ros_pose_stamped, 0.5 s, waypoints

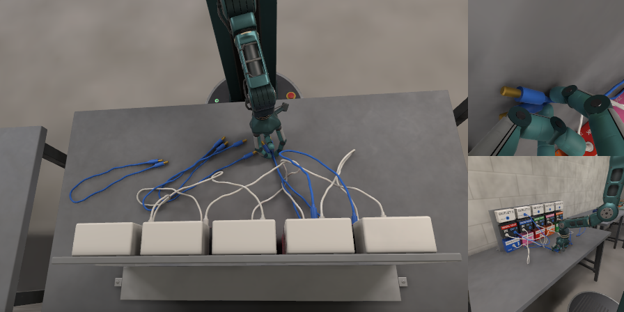R 405 76 772, 57 16 -81, 78 21 59, 22, tips 0 29 106, 12 7 153, -12 7 154. Base. Camera 769 67 1799, -33 -10 -94, 1 99 -11
pose: {position: {x: 0.4050, y: 0.0758, z: 0.7721}, orientation: {x: 0.578, y: 0.755, z: 0.246, w: 0.188}}
gripper: {position: 0.0220}
thumb: {thumb_x: 0.0000, thumb_y: 0.0294, thumb_z: 0.1059}
index: {index_x: 0.0124, index_y: 0.0071, index_z: 0.1534}
middle: {middle_x: -0.0123, middle_y: 0.0071, middle_z: 0.1535}
base: {forward: 0.0000, left: 0.0000, turn_left: 0.000}

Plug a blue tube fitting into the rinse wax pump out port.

pose: {position: {x: 0.3442, y: 0.1115, z: 0.7719}, orientation: {x: 0.709, y: 0.633, z: 0.205, w: 0.233}}
gripper: {position: 0.0169}
thumb: {thumb_x: 0.0000, thumb_y: 0.0293, thumb_z: 0.1067}
index: {index_x: 0.0081, index_y: 0.0050, index_z: 0.1513}
middle: {middle_x: -0.0097, middle_y: 0.0061, middle_z: 0.1525}
base: {forward: 0.0002, left: 0.0000, turn_left: 0.000}
